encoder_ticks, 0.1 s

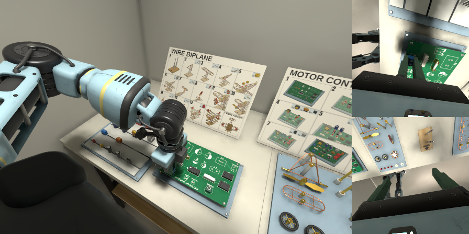R joints 11 128 28 104 128 -90 28, 413 -384 324, 0 0 -100, 0 -100 0, 110. L joints 123 47 -113 125 -94 74 -12, 397 198 39, 0 0 -100, 100 1 0, 13. Torso joints 432. Base. Head 31 41. Camera 172 44 492, 64 39 -66, 52 -85 0
2172,3502,2361,3232,3506,1021,2364,110,3447,2587,768,3469,977,2885,1907,13,432,0,0,2048,2405,2517

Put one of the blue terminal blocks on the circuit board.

2172,3502,2361,3232,3506,1021,2364,110,3439,2585,765,3466,967,2880,1908,8,432,0,0,2048,2405,2517
